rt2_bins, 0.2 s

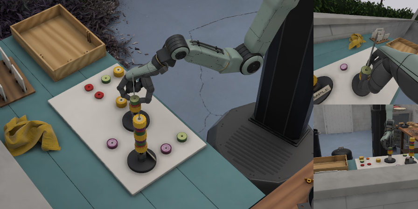R 622 -273 878, 40 15 -90, 34 -94 0, 17, tips 23 30 129, 23 80 131, 8 54 76, -14 52 68. Camera 1543 618 2275, -51 -43 -74, -64 77 -1

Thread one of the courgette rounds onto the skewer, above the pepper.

0 127 128 130 128 128 128 250 128 126 128 128 131 129 128 128 128 128 128 128
